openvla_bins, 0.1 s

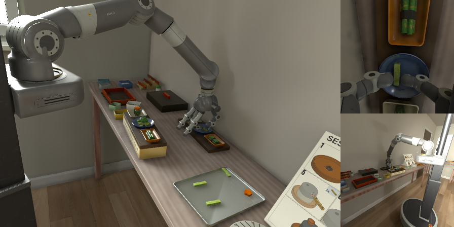R 167 68 1227, -1 90 43, -92 17 -36, 13, tips 0 -20 158, 30 119 162, 0 17 160, -30 124 158. Base. Camera 580, 9 -91 -40

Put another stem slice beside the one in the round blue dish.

128 123 126 128 128 128 23 128 128 128 128 129 126 128 128 128 128 128 128 128 128 128
